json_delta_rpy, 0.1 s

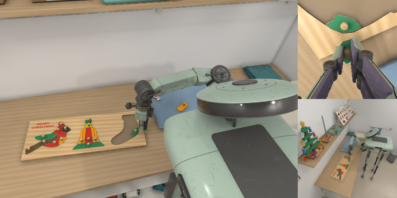R 476 167 74, 0 -1 -100, 86 -52 1, 11. Base. Camera -183 368 976, 66 -22 -72, -26 -96 6

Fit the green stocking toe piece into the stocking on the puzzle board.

{"arm": {"position": {"x": -3.4, "y": 25.5, "z": -0.8}, "rotation": {"roll": -0.1, "pitch": 0.2, "yaw": -2.9}, "grip": 0.06}}
